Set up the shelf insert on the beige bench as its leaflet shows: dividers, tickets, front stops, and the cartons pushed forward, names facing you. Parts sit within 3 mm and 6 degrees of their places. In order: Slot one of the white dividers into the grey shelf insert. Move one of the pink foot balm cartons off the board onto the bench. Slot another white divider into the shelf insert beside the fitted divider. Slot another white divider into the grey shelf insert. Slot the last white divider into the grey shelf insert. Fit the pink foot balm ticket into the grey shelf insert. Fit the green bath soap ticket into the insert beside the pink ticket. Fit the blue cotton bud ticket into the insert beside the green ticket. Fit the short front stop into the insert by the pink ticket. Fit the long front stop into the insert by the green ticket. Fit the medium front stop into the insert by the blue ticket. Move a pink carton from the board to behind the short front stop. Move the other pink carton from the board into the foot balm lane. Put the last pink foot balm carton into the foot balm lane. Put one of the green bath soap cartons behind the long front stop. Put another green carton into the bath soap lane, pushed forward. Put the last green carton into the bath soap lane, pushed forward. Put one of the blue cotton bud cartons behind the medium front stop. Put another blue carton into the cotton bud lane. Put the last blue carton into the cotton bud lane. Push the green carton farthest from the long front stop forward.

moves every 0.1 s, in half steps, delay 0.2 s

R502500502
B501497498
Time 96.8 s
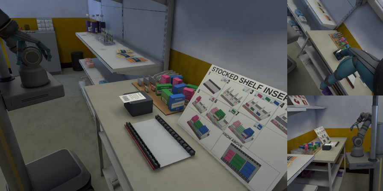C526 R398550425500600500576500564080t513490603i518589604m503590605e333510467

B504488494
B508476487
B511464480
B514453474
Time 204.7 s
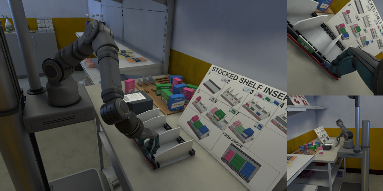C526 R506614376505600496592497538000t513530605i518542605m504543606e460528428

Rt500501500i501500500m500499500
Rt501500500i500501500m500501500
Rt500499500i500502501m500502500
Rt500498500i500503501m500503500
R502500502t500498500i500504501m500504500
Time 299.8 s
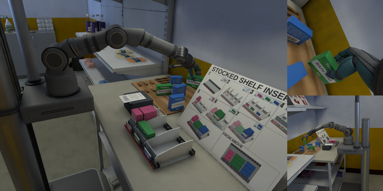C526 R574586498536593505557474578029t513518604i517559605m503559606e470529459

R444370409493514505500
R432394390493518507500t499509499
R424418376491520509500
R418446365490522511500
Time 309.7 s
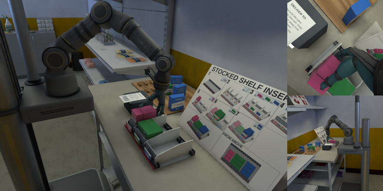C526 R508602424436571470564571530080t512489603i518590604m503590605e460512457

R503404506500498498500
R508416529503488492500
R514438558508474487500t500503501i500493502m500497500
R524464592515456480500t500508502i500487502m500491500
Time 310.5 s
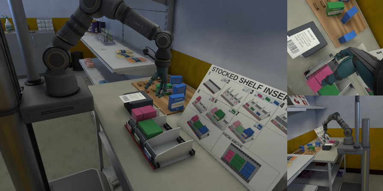C526 R513585441456581462562558553064t513500605i517574605m503579605e449502459

R537512644534430476500t500503500m500495500
R539516645535430479500t500503500m500497500
R539520641539430483500t500503500
R539524641540430487500t500503500
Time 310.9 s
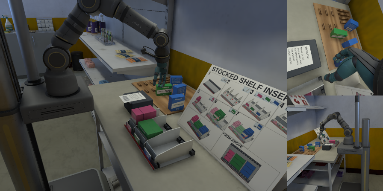C526 R520587466484593465539538584050t513507605i517569606m503570605e448501460

R539526639542430490500t500499500i500499500
R540530637541432494500t500503500i500496500m500497500e567572511
R540534631541434498500t500501500i500500499m500499500
R536542616536442501500t500503500i500499500m500499500
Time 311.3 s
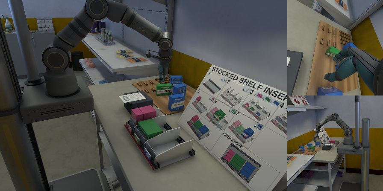C526 R526590486498598480511520597047t513508605i517568606m503569605e456508460

R531546597532452502500t500500499i500502500m500501500
R519538563522468501500
Rt500499500
hold
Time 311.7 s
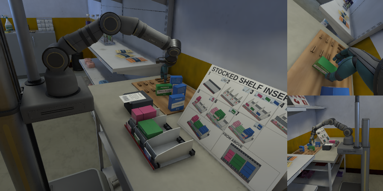C526 R531597503500600497483503598045t513510604i517568606m503568605e467524463

R502502502
hold
hold
hold
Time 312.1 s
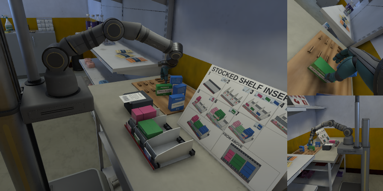C526 R532598504501600499480501598046t513510605i517568606m503569605e468526463

R496518497
R495534495502502502500
R492546497
R494544497t500503500i500497500m500497500
R498534498t500505500i500495500m500495500
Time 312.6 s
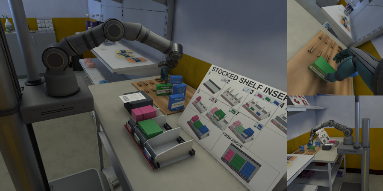C526 R531601504500600500480500598046t513510605i517568606m503569605e468527462

R500520498m500495500
Rt500505500i500495500m500495500
R500504500t500504500i500494500m500495500
Rt500505500i500494500m500495500
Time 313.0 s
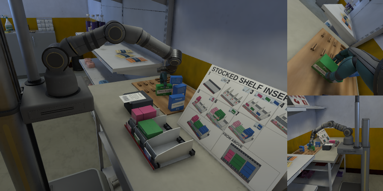C526 R531606504500600500481500598038t513514605i517564606m503564605e469529462

Rt500505500i500494500m500495500
Rt500505500i500498500m500495500
Rt500503499i500497499m500499499
Rt500507499i500495499m500498499
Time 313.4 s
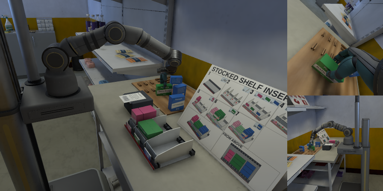C526 R531606504500600500481500598029t513517605i517559606m503559606e469529462

R500498498t500509498i500493499
R500494498i500494499
R500486498t501510498i500493498m500496499
R499474496t501509498
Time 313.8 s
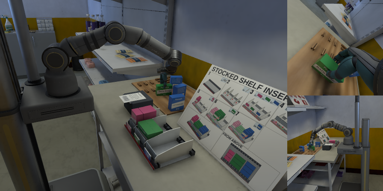C526 R531606504500600500481500598028t513518605i518558606m503559605e469529462

R492454483498508500500
R483434461496516499500
R472420427494530499500
R462416398492542499500
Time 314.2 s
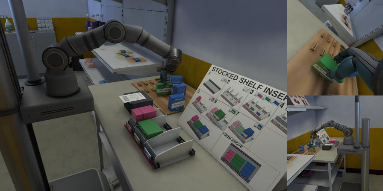C526 R531602503500600500482500598028t513518605i518558605m503559605e467524461

R455420373492554501500
R455426360490560501500
R458434349490564503500
R465440346490564503500
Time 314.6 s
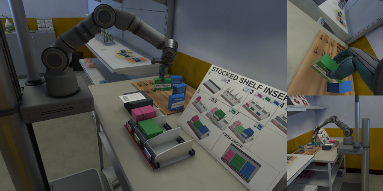C526 R525590488500600496504504600028t513518605i518558605m503559605e455506455

R474446339489566505500
R482452336489566505500
R493458333489568507500
R503464333489568507500
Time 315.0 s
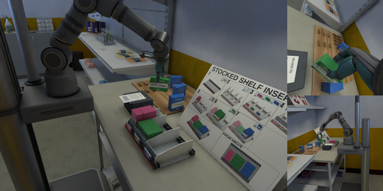C526 R520581464497600491538509592028t513518605i518558605m503559605e443497449

R513472332491568509500
R519480331491566509500e519510480
R525494334493564509500e535522479
R526510342493560507500e546530476
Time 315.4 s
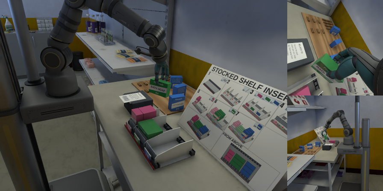C526 R520576438490599489567515572028t513518605i518558605m503559605e442496445

R518534367495550505500
R510552396495538505500
R503546436
R501530466
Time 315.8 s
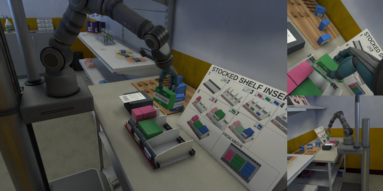C526 R523578415482598490585520548028t513518605i518558605m503559605e448501442

R501512490498504500500
R500502498
hold
hold
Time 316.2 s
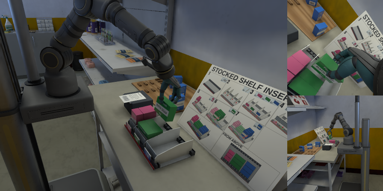C526 R523583409480598491588522541028t513518605i518558605m503559605e451503440

R500502502500498500500
R500508502502498500500
R500520502
R500534500
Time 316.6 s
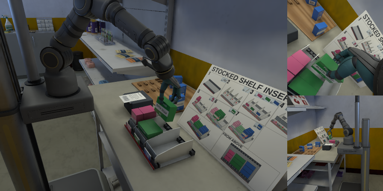C526 R523583409480598490588522542028t513518605i518558605m503559605e451503440

R500560500
R500584500
R500602500
R498606498
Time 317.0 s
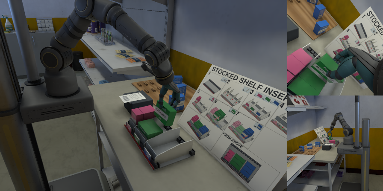C526 R523591409480598491588522542028t513518605i518558605m503559605e453505439

R498586500
R496556499
R498530500
R498514500500500500500t501507499i500496499m500497499
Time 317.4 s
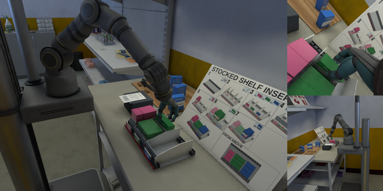C526 R523605409480598491588522542028t513518605i518558605m503559605e457510436

R502508500t500502500i500498500m500499500
Rt500499500i500501500m500501500
Rt499499500i500501500m500502500
Rt499499500i500502500m500503500
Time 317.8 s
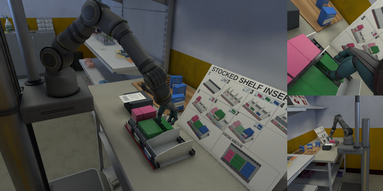C526 R523607409480598491588522542029t513516605i518558605m503559605e458511436

Rt500498500i500503500m500503500
R502500502t500497500i500503500m500503500
hold
hold
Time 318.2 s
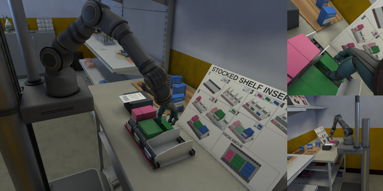C526 R523607409480598491588522542034t513514605i518561605m503562605e458511436

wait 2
R500494500
R502486500t500498500i500501500m500501500
R500478500t500498499
R501470504500498500500
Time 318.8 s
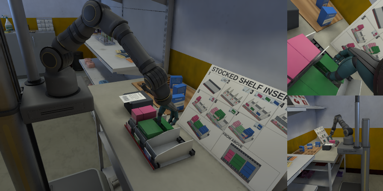C526 R523607409480598491588522542037t513513605i518562605m503563605e458511436

R506464527496492497500
R514458558495484495500t500498500i500504500m500504500
R523458596491472493500t500497501i500506500m500506500
R527460625489464490500i500506500
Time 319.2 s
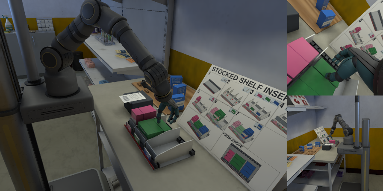C526 R524602410481598490587522544039t513511604i518563605m503564605e456508438

R532464646488458488500
R535470656486454488500
R536472661486454486500e488488561
R536476661488452484500e492494557
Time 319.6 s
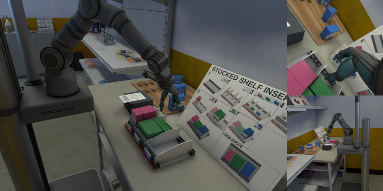C526 R528596428488598482579520558048t512509605i518569605m503570605e453504446

R536478661490452484500
R536480661490452483500
R536482661490452483500
R534484662493452481500
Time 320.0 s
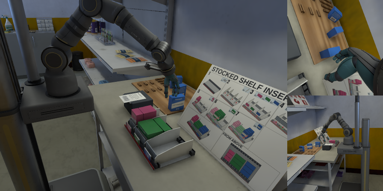C526 R534593453502596474563519575048t512508605i518569605m503570605e452503454

R534486662495452481500
R536488661495452481500
R536490661497452481500
R537492659497452479500
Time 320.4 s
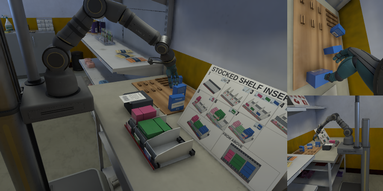C526 R541590481520594472542518589048t512508605i518569605m503570605e454506461

R537496659499452480500
R535500658499454478500
R535508654501454480500
R534516648503456480500
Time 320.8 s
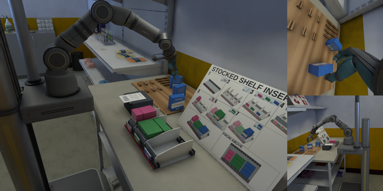C526 R546589502534591477522516596048t512508605i518569605m503570605e458513468

R531530627502460482500
R524540602504468486500
R515536565503480490500
hold
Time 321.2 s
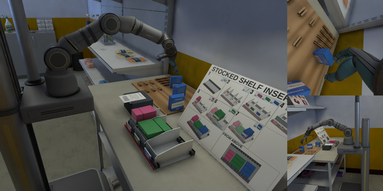C526 R552593527548587487499515599048t512508605i518569605m503570605e464527475

hold
hold
hold
hold
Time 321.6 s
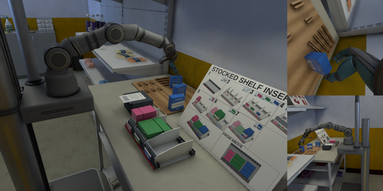C526 R553596531550586490495514599048t512508605i518569605m503570605e465532476

R502520498
R503538496
R503550496
R503546496t500502500i500497500m501497500
